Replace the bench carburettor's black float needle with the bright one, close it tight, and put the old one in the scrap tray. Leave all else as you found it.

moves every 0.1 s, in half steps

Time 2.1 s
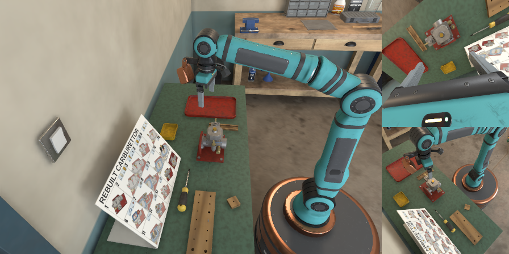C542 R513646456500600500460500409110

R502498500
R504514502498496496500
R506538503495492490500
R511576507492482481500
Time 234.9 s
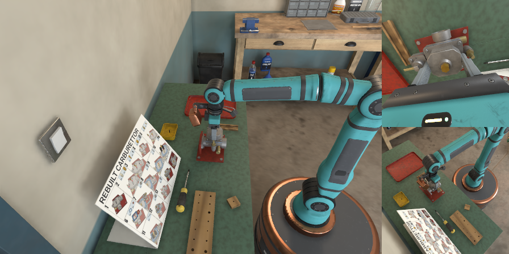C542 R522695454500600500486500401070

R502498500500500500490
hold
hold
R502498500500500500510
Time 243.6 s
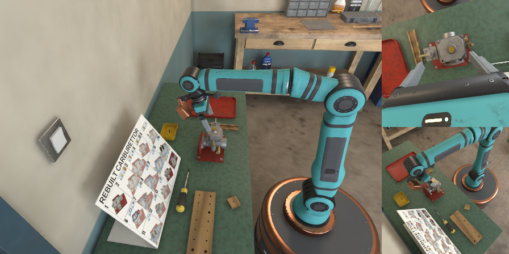C542 R517682460533594495486500401110

hold
R502498500500500500500
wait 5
R503502514501486510460
R505508528501468524460
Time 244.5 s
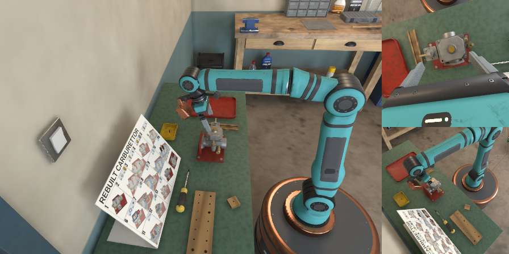C542 R517682460533594496488500401099

R509510549499444544460
R511510561494426559460
R512506571487418566460
R510502573479416567478
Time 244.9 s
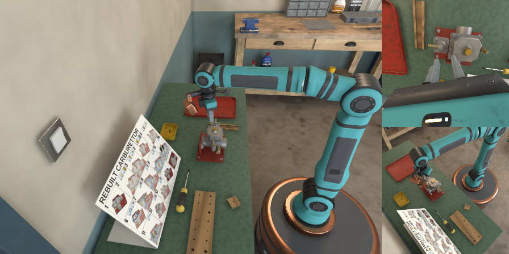C542 R518685469504600500527498404019

R510500571472418561500
R512500571466420556500
R513520567461422550500
R513554567457424545500
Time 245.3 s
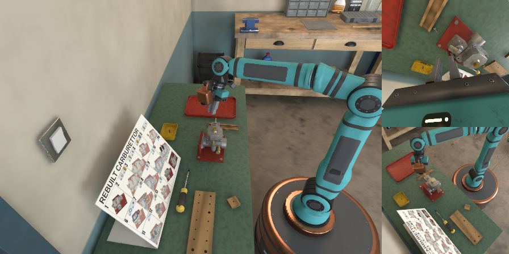C542 R520685482476594475569499428016

R509586551461436534500
R503600528472456521500
R500588502487478509500
R497568488496492502500
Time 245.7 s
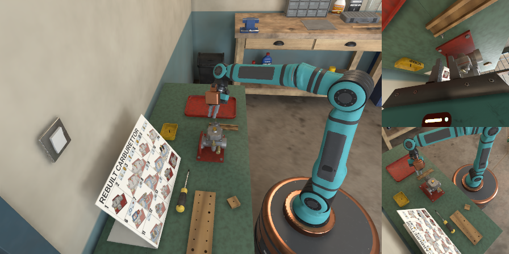C542 R521701489473582450588500453016

R497544488500498500500
hold
hold
R502498498
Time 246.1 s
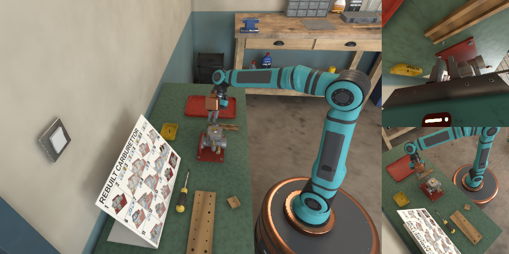C542 R520707487473582449588500453016

hold
R502498498
hold
hold
R500498496
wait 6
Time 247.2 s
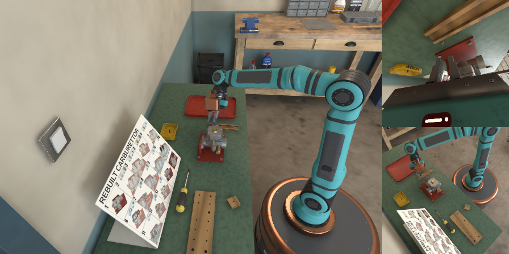C542 R520707487473582449588500453016

R500514498498504500500
R500532496496510502500
R500548496496514502500
R499552494496516504500
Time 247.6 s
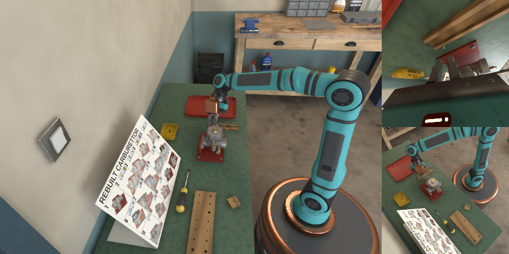C542 R520713487470581449586500448016

R497544492
R495534490
R497520494500502500500
R502512498
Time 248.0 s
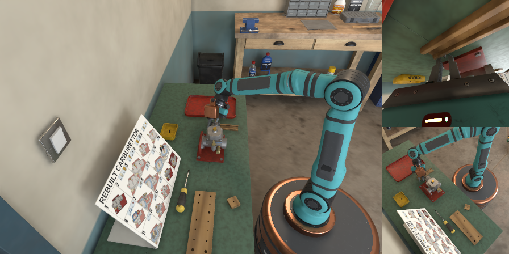C542 R519719486467580450584500445016

R504506504
R507502507
R507500507
R507500505
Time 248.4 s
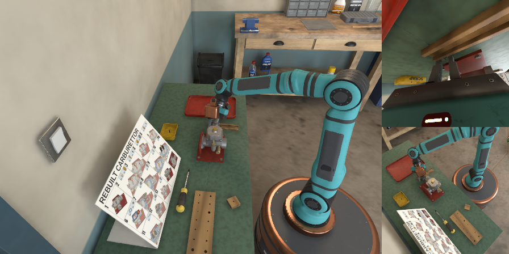C542 R520720487467580450584500445016

hold
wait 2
R502500500
R502498502
hold
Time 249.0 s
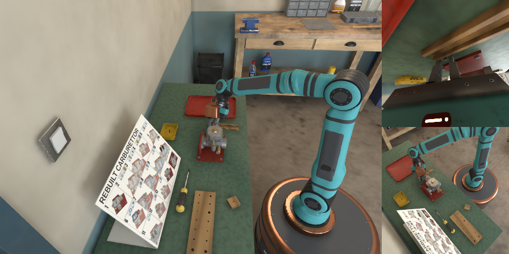C542 R520720487467580450584500445016

R504498502
R502500498
hold
hold
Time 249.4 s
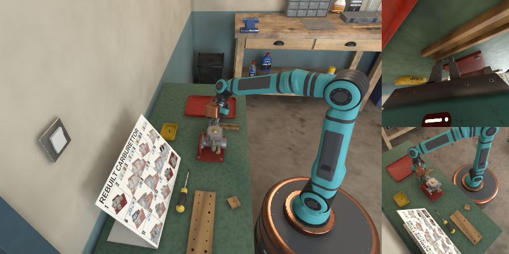C542 R520720488467580450584500445016

R500500496
hold
hold
hold
R502498498500500500497
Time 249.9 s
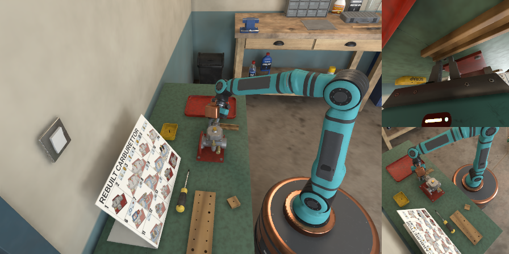C542 R520720487467580450584500445016

hold
R502498498500500500497
hold
R500498498500500500497
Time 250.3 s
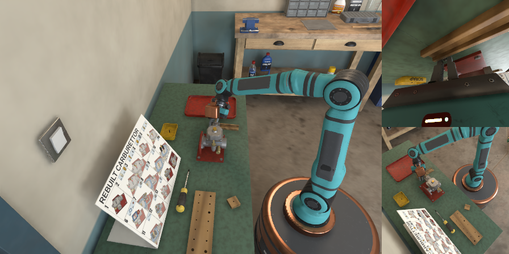C542 R520720487467580449584500445010

hold
hold
hold
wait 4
R504476502
